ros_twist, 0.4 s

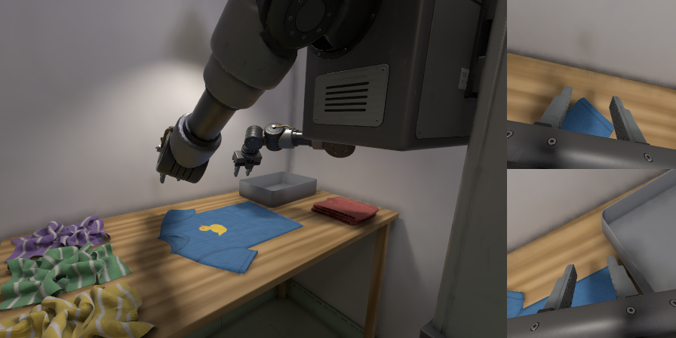R 747 -37 146, 61 -7 -79, -12 -99 0, 44. L 787 258 145, 61 9 -79, 14 -99 0, 54. Base. Camera -194 462 391, 84 -50 -21, -51 -86 2

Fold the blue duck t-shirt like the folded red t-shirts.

right_twist: {linear: {x: 0.000, y: 0.000, z: -0.087}, angular: {x: 0.00, y: 0.00, z: 0.00}}
right_gripper: {position: 0.044}
left_twist: {linear: {x: 0.000, y: 0.000, z: -0.086}, angular: {x: 0.00, y: 0.00, z: 0.00}}
left_gripper: {position: 0.054}
cmd_vel: {linear: {x: 0.000, y: 0.000}, angular: {z: 0.000}}
